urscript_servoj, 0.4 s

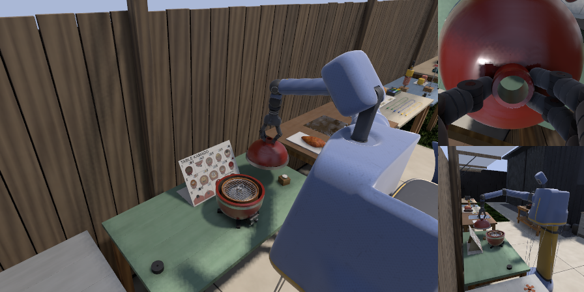R joints 104 62 -117 83 -76 8 91, 778 -640 318, 0 0 -100, 94 34 1, 36, tips 0 -30 177, 15 30 179, -15 28 178. Torso joints 855. Base. Camera -162 720 1211, 62 -59 -51, -68 -74 3
servoj([1.8231, 1.0800, -2.0483, 1.4452, -1.3246, 0.1421, 1.5809])
rq_move(194)
set_thumb([0.000, -0.030, 0.177])
set_index([0.015, 0.030, 0.179])
set_middle([-0.015, 0.028, 0.178])
set_torso([0.855])
set_base([0.000, 0.000, 0.0000])

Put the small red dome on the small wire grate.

servoj([1.8435, 1.0967, -2.0364, 1.4990, -1.3485, 0.1334, 1.6142])
rq_move(218)
set_thumb([0.000, -0.008, 0.169])
set_index([0.015, 0.011, 0.173])
set_middle([-0.015, 0.011, 0.173])
set_torso([0.857])
set_base([0.000, 0.000, 0.0003])
